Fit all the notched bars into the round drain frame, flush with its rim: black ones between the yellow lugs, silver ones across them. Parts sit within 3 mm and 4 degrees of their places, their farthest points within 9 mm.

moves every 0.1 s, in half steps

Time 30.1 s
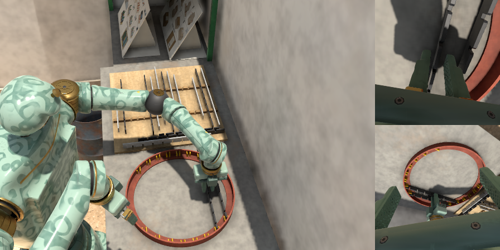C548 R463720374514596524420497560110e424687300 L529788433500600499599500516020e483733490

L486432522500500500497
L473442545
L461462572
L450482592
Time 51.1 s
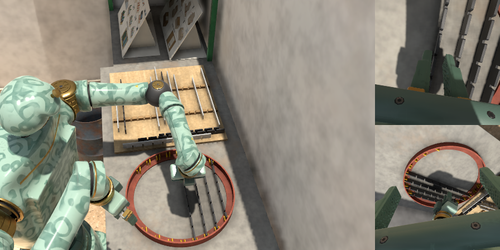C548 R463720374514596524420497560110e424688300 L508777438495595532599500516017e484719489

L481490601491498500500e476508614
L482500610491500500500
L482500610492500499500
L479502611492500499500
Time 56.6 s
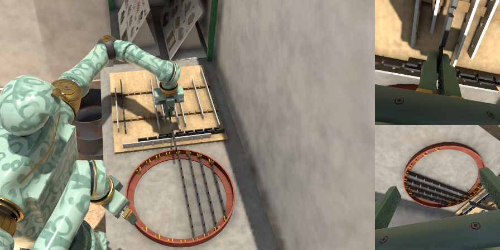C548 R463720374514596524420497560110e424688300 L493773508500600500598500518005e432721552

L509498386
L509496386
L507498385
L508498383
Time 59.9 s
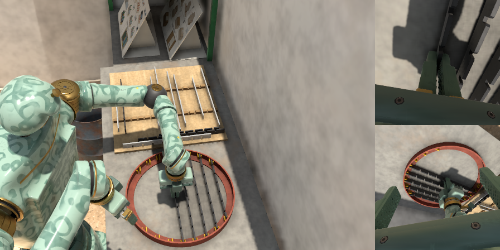C548 R463720374514596524420497560110e424688300 L500792428499600499599501516005e480735500

L499500502
hold
hold
L500500500502500501515
hold
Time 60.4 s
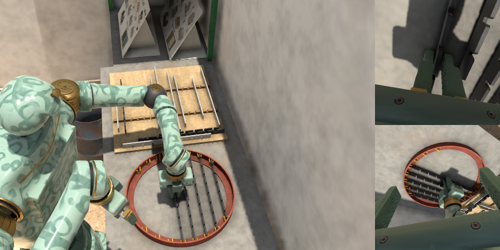C548 R463720374514596524420497560110e424688300 L500792428499600499599501516020e480736500

hold
hold
L497494501
L497482501
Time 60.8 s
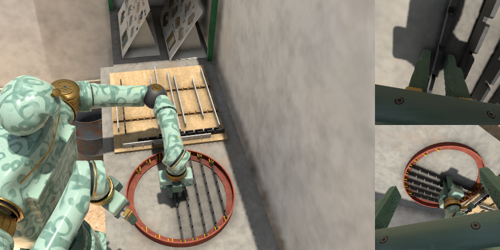C548 R463720374514596524420497560110e424688300 L500792428499600499599501516020e480735500

L499462502
L498442504
L496434518e500464520
L492438542
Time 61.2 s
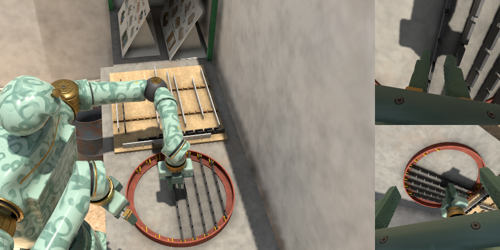C548 R463720374514596524420497560110e424688300 L499780431499600500599501516020e480729502

L490456568
L488478591
L485494607500500500500
L482498610
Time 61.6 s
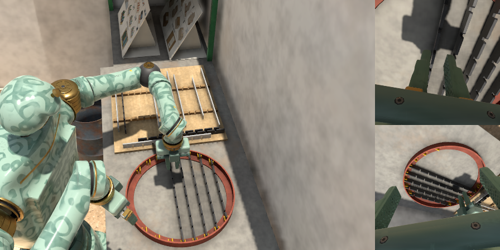C548 R463720374514596524420497560110e424688300 L497775451500600499599500516020e474725518

L477500610
L472500608
L467500608
L464500606
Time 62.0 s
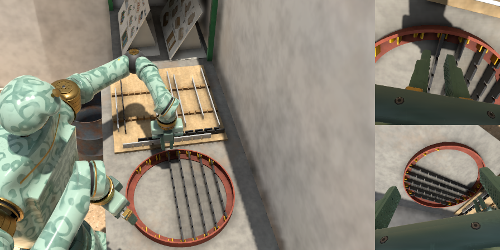C548 R463720374514596524420497560110e424688300 L491775473500600499599500516020e459725536

L459500607
L454500604502498501500
L450500603
L446500596
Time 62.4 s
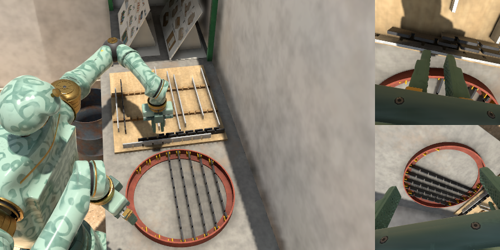C548 R463720374514596524420497560110e424688300 L483775492500600499599500517020e437722550

L442500597
L439500593
L434500589
L429500585
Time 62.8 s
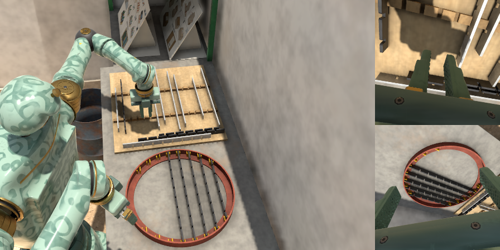C548 R463720374514596524420497560110e424688300 L470775512500600499599500517020e412716556

L427500581
L425500580
L422500577e381492478
L422500572e389502470
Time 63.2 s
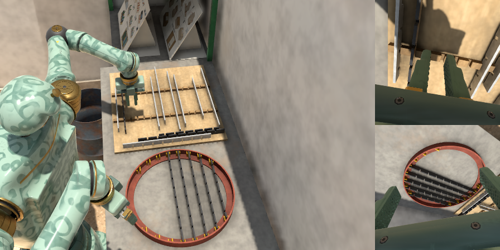C548 R463720374514596524420497560110e424688300 L453775531500600500599500517020e386712553

L433504562500500500500e406506469
L448512547e437508474
L470520528
L488526512
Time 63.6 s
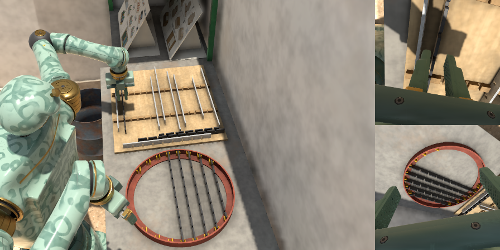C548 R463720374514596524420497560110e424688300 L443778539501600500599499517020e371714548

L497520503
hold
hold
L500500500
